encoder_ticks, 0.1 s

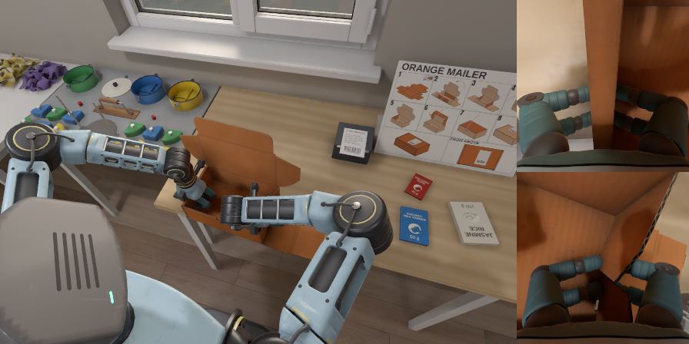R joints 97 25 -117 117 -120 83 -3, 442 -106 2, 42 -25 -87, 12 -94 33, 1, tips 18 -7 108, 19 10 109, -19 8 108, -19 -6 105. L joints 109 35 -126 109 -85 61 -26, 438 133 3, 4 -1 -100, -8 -100 0, 11, tips 18 15 107, 19 -12 102, -19 -12 102, -19 14 103. Torso joints 612. Base. Camera 60 -249 821, 54 23 -81, 30 -95 -7
3157,2333,717,3381,687,2993,2015,1,18,-7,108,19,10,109,-19,8,108,-19,-6,105,3286,2443,619,3294,1080,2743,1758,11,18,15,107,19,-12,102,-19,-12,102,-19,14,103,612,0,0,2048

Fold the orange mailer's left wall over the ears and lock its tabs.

3150,2323,706,3377,673,2996,2025,0,18,-4,106,19,3,105,-19,3,105,-19,-3,105,3287,2431,626,3293,1089,2751,1765,23,19,18,109,19,-20,109,-19,-20,109,-19,19,109,612,0,0,2048
